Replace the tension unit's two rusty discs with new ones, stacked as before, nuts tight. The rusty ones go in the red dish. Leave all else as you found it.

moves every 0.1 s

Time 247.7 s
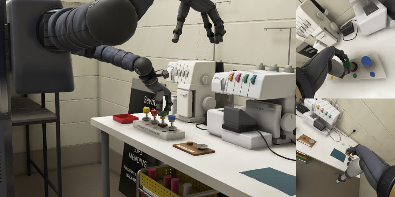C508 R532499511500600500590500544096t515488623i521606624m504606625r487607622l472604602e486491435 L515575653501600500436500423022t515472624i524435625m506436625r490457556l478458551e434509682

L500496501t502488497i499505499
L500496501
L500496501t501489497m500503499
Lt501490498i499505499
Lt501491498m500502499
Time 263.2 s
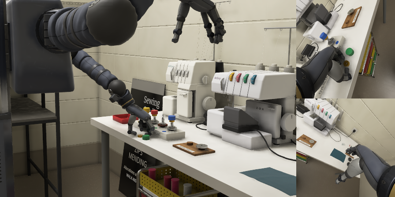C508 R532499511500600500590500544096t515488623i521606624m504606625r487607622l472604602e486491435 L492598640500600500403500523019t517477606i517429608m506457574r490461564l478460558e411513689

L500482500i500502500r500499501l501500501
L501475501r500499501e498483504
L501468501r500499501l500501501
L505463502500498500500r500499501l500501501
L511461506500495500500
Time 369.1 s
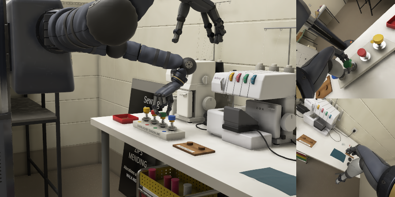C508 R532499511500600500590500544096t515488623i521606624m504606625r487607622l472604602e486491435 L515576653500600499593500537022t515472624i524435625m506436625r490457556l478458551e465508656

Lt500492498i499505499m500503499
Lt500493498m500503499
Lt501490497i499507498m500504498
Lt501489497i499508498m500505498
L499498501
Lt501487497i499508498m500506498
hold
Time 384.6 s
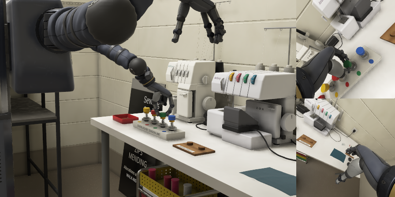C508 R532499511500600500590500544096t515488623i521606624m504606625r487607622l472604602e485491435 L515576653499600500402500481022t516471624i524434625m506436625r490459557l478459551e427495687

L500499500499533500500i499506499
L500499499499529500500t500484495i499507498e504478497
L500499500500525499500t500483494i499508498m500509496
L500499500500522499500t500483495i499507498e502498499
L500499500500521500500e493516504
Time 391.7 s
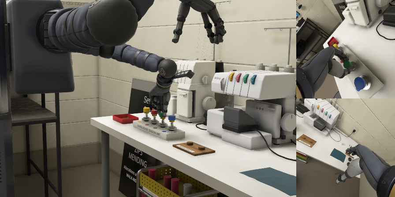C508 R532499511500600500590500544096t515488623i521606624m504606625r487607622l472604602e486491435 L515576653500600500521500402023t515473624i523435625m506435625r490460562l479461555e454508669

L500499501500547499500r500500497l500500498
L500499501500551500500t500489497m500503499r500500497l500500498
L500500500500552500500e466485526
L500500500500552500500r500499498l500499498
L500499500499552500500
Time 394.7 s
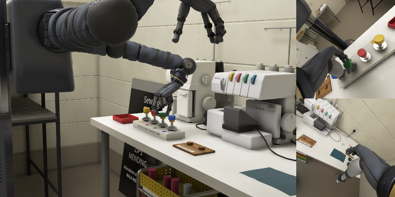C508 R532499511500600500590500544096t515488623i521606624m504606625r487607622l472604602e486491435 L515576653500600499593500538023t515473624i523436625m506435624r490457556l478458551e465507656

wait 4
L500498500
L500497500
hold
hold
Lt498492498i500503499m500502499
Lt499498500i500501500m500501500
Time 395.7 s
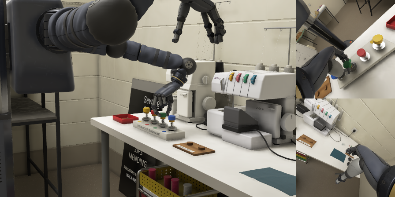C508 R532499511500600500590500543096t515488623i521606624m504606625r487607622l472604602e486491435 L515576653500600500593500537024t514473624i524435626m506434625r490457556l478458551e465507656

Lt500501500i500499500m500499500
Lt500502500i500498500m500498500
L499499500t500503500i500497500m500497500
Lt500504500i500495500m500496500
Lt500504500i500495500r500500503l500500503
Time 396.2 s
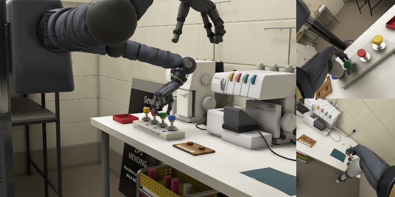C508 R532499511500600500590500544096t515488623i521606624m504606625r487607622l472604602e486491435 L515575653500600500593500537033t514478625i524430626m506430625r490457556l478458551e465507656

Lt501502500m500497500r500502506l500501504
Lr500501504l501502506
Lr500503504
L500499500r500502504l500500502
L500496500l500500502
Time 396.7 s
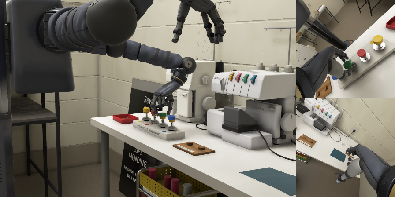C508 R532499511500600500590500544096t515488623i521606624m504606625r487607622l472604602e486491435 L515575653500600500593500537036t515479625i524428626m506428625r490460563l479460557e465507656

L500491500
L500483500r500499501
L499477500500499500500r500499501l500501501
L495473498500496500500
L491473496500492500500
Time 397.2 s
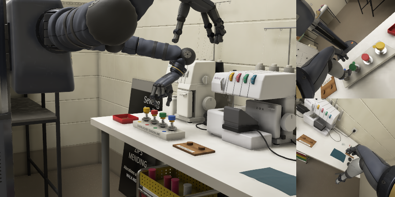C508 R532499511500600500590500544096t515488623i521606624m504606625r487607622l472604602e486491435 L513564652500600500592500540036t515479625i524428626m506428625r490460566l478461560e463502660

L487479493500487500500e484486521
L484487491500483500500e481492523
L482491490500482500500l501500500e477496524
L482493490499482500500
L482493490499482500500
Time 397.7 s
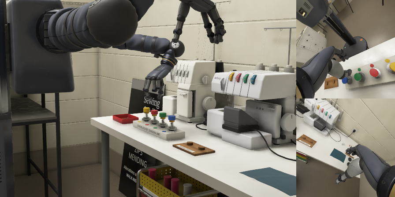C508 R532499511500600500590500544096t515488623i521606624m504606625r487607622l472604602e486491435 L505558647501600500575499566036t515479625i524428626m506428625r490460566l479461560e452498672

L482494491499482501500
L482494490499482500500
L482494490500482500500
L482494490500482500500e474495516
L483493490499482500500
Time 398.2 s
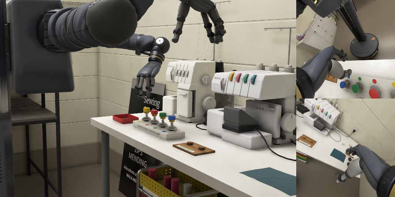C508 R532499511500600500590500544096t515488623i521606624m504606625r487607622l472604602e486491435 L495554642501600501548499587036t515479625i524428626m506428625r490460566l479461560e438497682

L482493490499482500500
L483494491499483500500
L485495492500485500500
L488496494500488500500
L492497496499492500500
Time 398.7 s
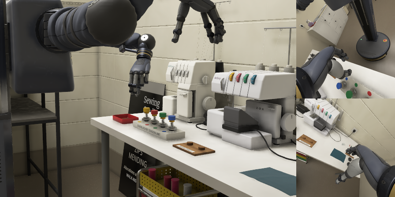C508 R532499511500600500590500543096t515488623i521606624m504606625r487607622l472604602e486491435 L488552637501600500524499597036t515479625i524428626m506428625r490460566l479461560e425496688

L495498497499495501500
hold
L500500499500499500500
L500500500
hold
hold
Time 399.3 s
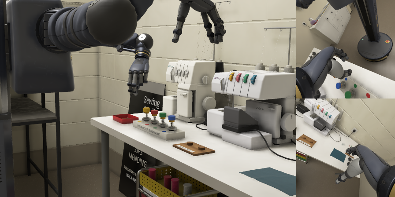C508 R532499511500600500590500544096t515488623i521606624m504606625r487607622l472604602e486491435 L486551637500600500519500598036t515479625i524428626m506428625r490460566l479461560e422496688

hold
L500501500
L500502500
hold
hold
hold
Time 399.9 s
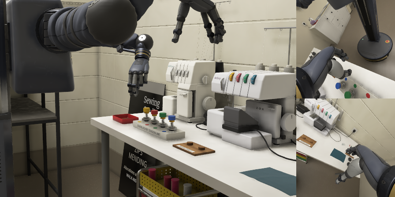C508 R532499511500600500590500544096t515488623i521606624m504606625r487607622l472604602e486491435 L486552637500600500519500598036t515479625i524428626m506428625r490460566l479461560e422496688

hold
hold
hold
hold
hold
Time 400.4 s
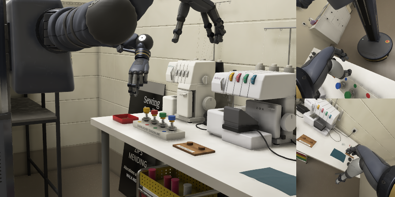C508 R532499511500600500590500544096t515488623i521606624m504606625r487607622l472604602e486491435 L486552637500600500519500598036t515479625i524428626m506428625r490460566l479461560e422496688

done
